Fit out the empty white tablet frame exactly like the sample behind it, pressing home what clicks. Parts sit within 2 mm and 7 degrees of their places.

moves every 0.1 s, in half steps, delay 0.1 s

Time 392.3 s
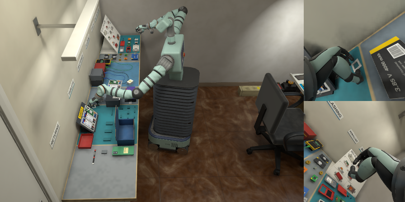C541 R464795842446583516416445499000t515530590i515549592m506537563e574742845 L378863639500600500594500534017t514482591i514440592m505464562e472815627

Li501505500
Lt501498500i501505500
Li500505500
Lt500501499i500501499
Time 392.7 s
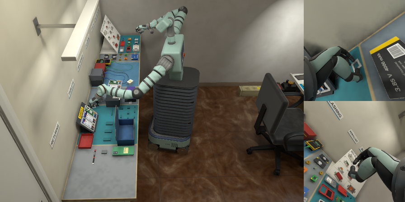C541 R464795842446583516416445499000t515530590i515549592m506537563e574742845 L378863639500600500594500534014t514480591i515444592m505464562e472815627

Lt500498498i500503498m501500498
L502494499m501500497
L502488499t500495499i501504499
L502484499i501505498m500500497
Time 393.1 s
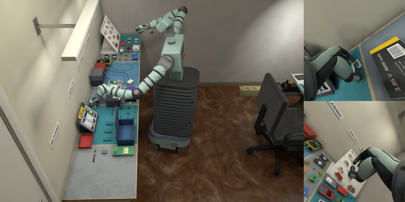C541 R464795842446583516416445499000t515530590i515549592m506537563e574742845 L378862639500600500594500534014t514480590i514444591m506464560e472815627

L502480499m500500497
L502478499i501506498
L502478499m500500497
L502476499
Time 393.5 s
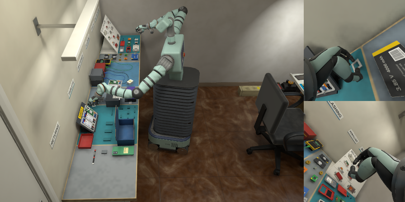C541 R464795842446583516416445499000t515530590i515549592m506537563e574742845 L378859639500600500594500534013t514480591i515444592m506464557e472814626

L502476499
L502482499m500499498
L502490499
hold
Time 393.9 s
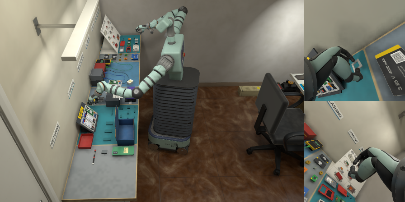C541 R464795842446583516416445499000t515530590i515549592m506537563e574742845 L378855639500600500594500534014t514480591i515444592m506463554e472813625

hold
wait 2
L506480504
L512464511500504500500
L516460516500512500500
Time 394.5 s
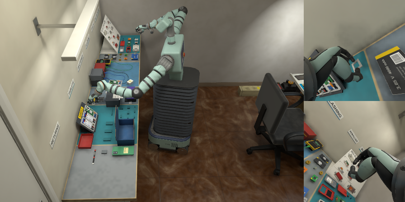C541 R464795842446583516416445499000t515530590i515549592m506537563e574742845 L379851640500600500595500532014t514480591i515444592m506463553e472812624

L517462524500520500500
L521464535502526499500
L524462545502532499500
L526464550502536499500
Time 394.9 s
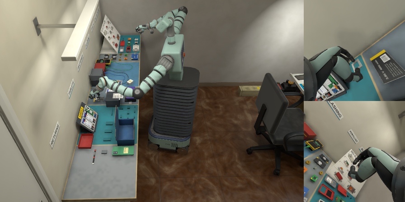C541 R464795842446583516416445499000t515530590i515549592m506537563e574742845 L383843648500600500599500513014t514480591i515444592m506463553e474810621

L526466555501538497500
L526470556501538497500
L525474559502538499500
L524476562502538499500
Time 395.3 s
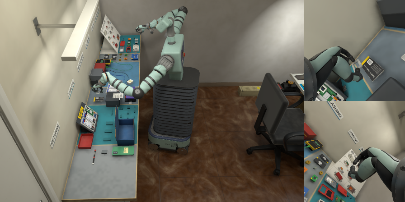C541 R464795842446583516416445499000t515530590i515549592m506537563e574742845 L388838659501600500599499488014t514480591i515444592m506463553e474809620

L524478562504538499500
L524482562504538499500
L522484562502536499500
L519488561501536497500
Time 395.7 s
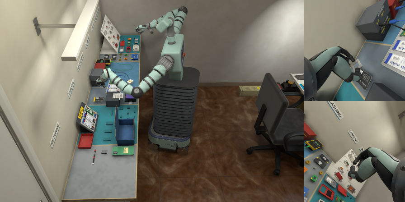C541 R464795842446583516416445499000t515530590i515549592m506537563e574742845 L394834674502600501590499457014t514480591i515444592m506463553e472809623

L518490564501538497500
L519492565502538499500
L518494564502536499500
L518498564502536499500
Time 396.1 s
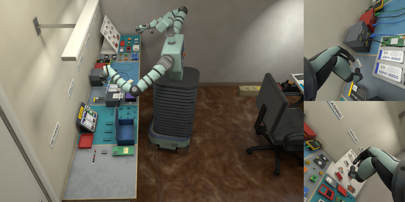C541 R464795842446583516416445499000t515530590i515549592m506537563e574742845 L397833689503600501574498433014t514480591i515444592m506463553e467809628

L516500564502538499500
L514504563502538499500
L514510563502536499500
L514514563502536499500
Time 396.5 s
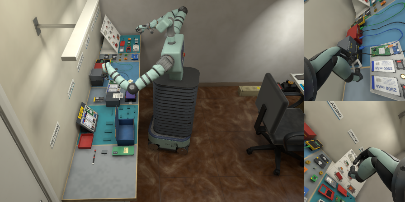C541 R464795842446583516416445499000t515530590i515549592m506537563e574742845 L400834703504600501552498415014t514480591i515444592m506463553e463810637

L513518561501536497500
L510524560501536497500
L510532558500536500500
L510544554500536500500
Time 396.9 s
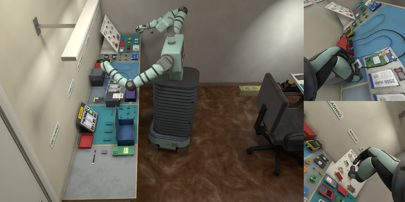C541 R464795842446583516416445499000t515530590i515549592m506537563e574742845 L402841717506600499526498404014t514480591i515444592m506463553e459811649

L510554547502536499500
L508560535502532499500
L506560523500526500500
L507544513501516502500
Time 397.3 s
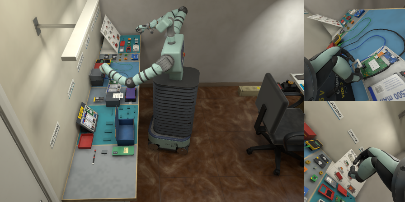C541 R464795842446583516416445499000t515530590i515549592m506537563e574742845 L404854726507600498502498400014t514480591i515444592m506463553e458814661

L505526502501508502500
L504514499500504500500
L504506499
L501502497500502500500
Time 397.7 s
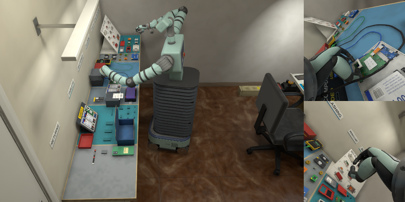C541 R464795842446583516416445499000t515530590i515549592m506537563e574742845 L405859727506600498497499400014t514480591i515444592m506463553e459816663

L501500497
hold
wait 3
L503502497
L504506499503500501500
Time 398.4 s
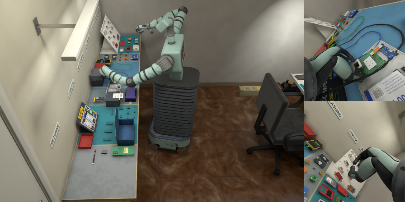C541 R464795842446583516416445499000t515530590i515549592m506537563e574742845 L404859727506600498497499400014t514480591i515444592m506463553e458815664

L504504499
L501500497
L501498497
hold
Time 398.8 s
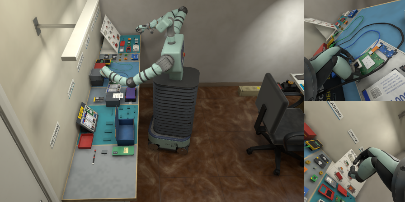C541 R464795842446583516416445499000t515530590i515549592m506537563e574742845 L405861727506600499497500400014t514480591i515444592m506463553e459816664

hold
L502498499t499497498i500504498m500500499
L500498500t500499500i500501500m500500499
Lt500501500i500499500m500500501
Lt500502500m500500501
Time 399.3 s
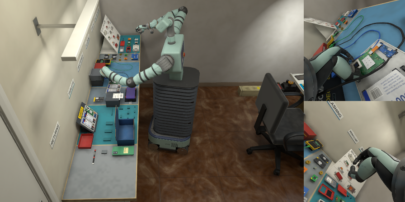C541 R464795842446583516416445499000t515530590i515549592m506537563e574742845 L405861727506600499496500400014t514480591i515444592m506463553e459816664

Lt500503500i500497500
Li500496500m500501502
L504492499t500501500m500500505
L503488497m500500505
L501488497m500500505
